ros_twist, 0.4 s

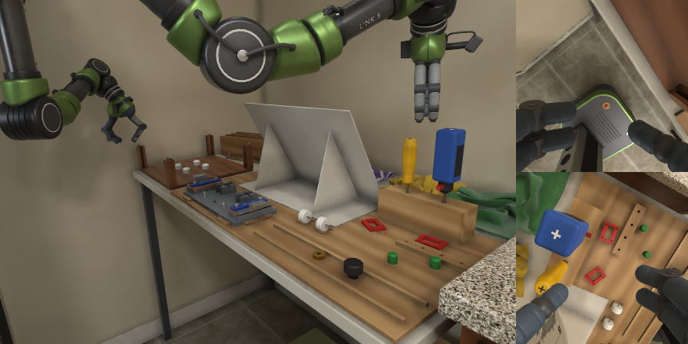R 693 -401 278, 2 -5 -100, -86 -52 1, 60, tips 0 -39 145, 12 38 146, -12 38 147. L 327 422 159, 0 0 -100, 75 -66 0, 40, tips 0 29 129, 12 -28 131, -12 -28 131. Base. Camera 44 -775 366, 54 80 -28, 82 -57 -5

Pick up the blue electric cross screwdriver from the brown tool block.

right_twist: {linear: {x: 0.109, y: -0.038, z: -0.014}, angular: {x: 0.07, y: 0.01, z: -0.93}}
right_gripper: {position: 0.060}
right_thumb: {thumb_x: 0.000, thumb_y: 0.000, thumb_z: 0.000}
right_index: {index_x: 0.000, index_y: 0.000, index_z: 0.000}
right_middle: {middle_x: 0.000, middle_y: 0.000, middle_z: 0.000}
left_twist: {linear: {x: 0.000, y: 0.000, z: 0.000}, angular: {x: 0.00, y: 0.00, z: 0.00}}
left_gripper: {position: 0.040}
left_thumb: {thumb_x: 0.000, thumb_y: 0.000, thumb_z: 0.000}
left_index: {index_x: 0.000, index_y: 0.000, index_z: 0.000}
left_middle: {middle_x: 0.000, middle_y: 0.000, middle_z: 0.000}
cmd_vel: {linear: {x: 0.000, y: 0.000}, angular: {z: 0.000}}
